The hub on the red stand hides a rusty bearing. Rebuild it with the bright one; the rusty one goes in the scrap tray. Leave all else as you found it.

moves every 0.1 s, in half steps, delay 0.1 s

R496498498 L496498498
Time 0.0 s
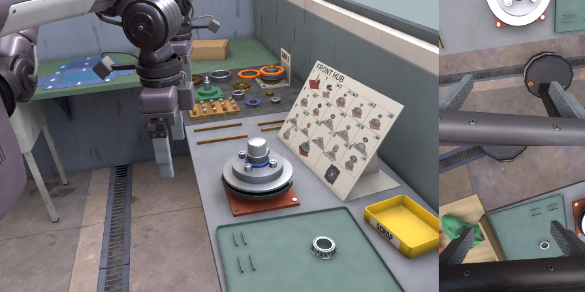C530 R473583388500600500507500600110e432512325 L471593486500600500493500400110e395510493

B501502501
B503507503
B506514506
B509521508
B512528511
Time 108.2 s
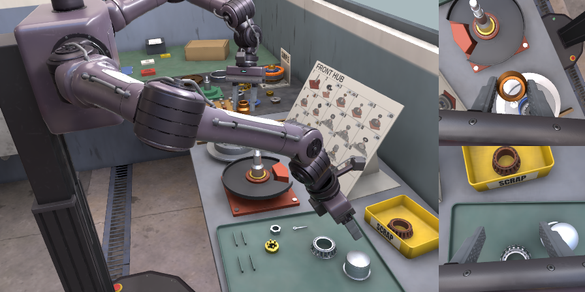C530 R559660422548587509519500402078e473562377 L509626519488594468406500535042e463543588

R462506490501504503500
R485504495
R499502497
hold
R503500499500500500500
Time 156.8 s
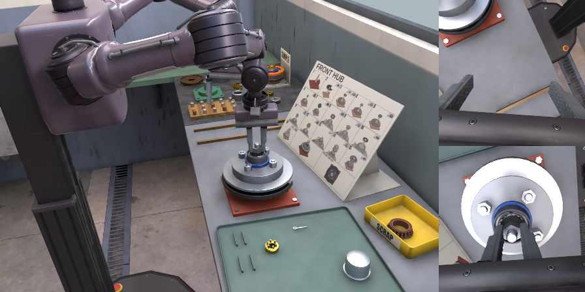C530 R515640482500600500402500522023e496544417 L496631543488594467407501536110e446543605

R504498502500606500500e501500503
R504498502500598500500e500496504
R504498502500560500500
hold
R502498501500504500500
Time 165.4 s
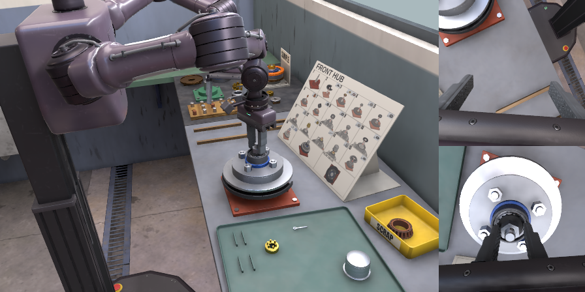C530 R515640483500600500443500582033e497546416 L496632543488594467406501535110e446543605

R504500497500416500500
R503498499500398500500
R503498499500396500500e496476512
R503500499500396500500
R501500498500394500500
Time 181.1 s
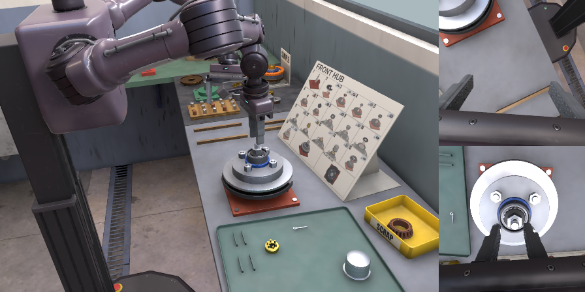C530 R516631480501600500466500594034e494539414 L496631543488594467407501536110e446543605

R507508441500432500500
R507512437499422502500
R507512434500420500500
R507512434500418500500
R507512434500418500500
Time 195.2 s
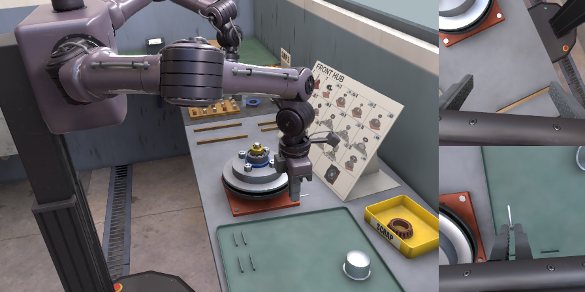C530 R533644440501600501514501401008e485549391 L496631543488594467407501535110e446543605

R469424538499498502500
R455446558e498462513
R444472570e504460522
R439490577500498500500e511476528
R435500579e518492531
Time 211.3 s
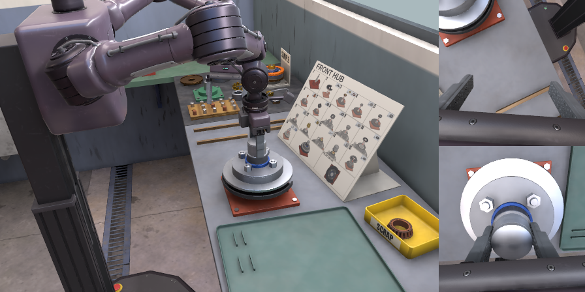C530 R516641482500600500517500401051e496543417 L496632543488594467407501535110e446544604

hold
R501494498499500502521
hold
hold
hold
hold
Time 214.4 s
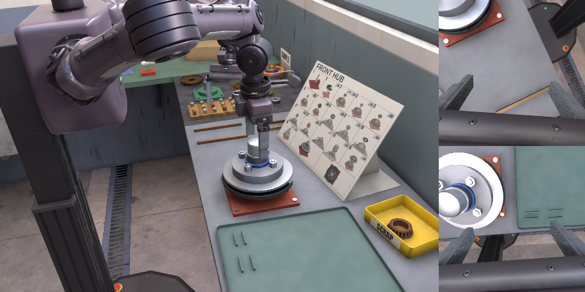C530 R513618452500600500517500401110e477531391 L496631543488594467407501536110e446543605

done
